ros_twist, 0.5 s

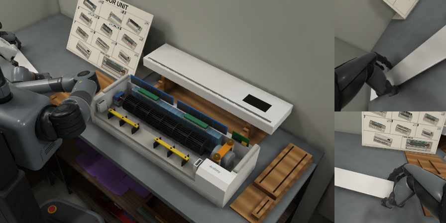R 476 263 17, 22 41 -89, 81 -58 -7, 35, tips 16 10 124, 26 79 125, 6 44 72, -13 40 64. L 667 613 23, 14 20 -97, -93 35 -6, 34, tips 16 -12 124, 27 -80 125, 6 -45 64, -14 -42 57. Base. Camera -554 -849 1165, 66 28 -69, 39 -92 0

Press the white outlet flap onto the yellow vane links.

right_twist: {linear: {x: -0.001, y: 0.001, z: 0.038}, angular: {x: 0.00, y: 0.00, z: 0.00}}
right_gripper: {position: 0.020}
right_thumb: {thumb_x: 0.001, thumb_y: 0.003, thumb_z: -0.002}
right_index: {index_x: 0.000, index_y: -0.004, index_z: -0.002}
right_middle: {middle_x: 0.000, middle_y: 0.000, middle_z: -0.010}
right_ring: {ring_x: 0.000, ring_y: 0.001, ring_z: -0.010}
left_twist: {linear: {x: 0.000, y: 0.000, z: 0.039}, angular: {x: 0.00, y: 0.00, z: 0.00}}
left_gripper: {position: 0.019}
left_thumb: {thumb_x: 0.000, thumb_y: 0.000, thumb_z: 0.000}
left_index: {index_x: 0.000, index_y: 0.000, index_z: 0.000}
left_middle: {middle_x: 0.000, middle_y: 0.000, middle_z: 0.000}
left_ring: {ring_x: 0.000, ring_y: 0.000, ring_z: 0.000}
cmd_vel: {linear: {x: 0.000, y: 0.000}, angular: {z: 0.000}}
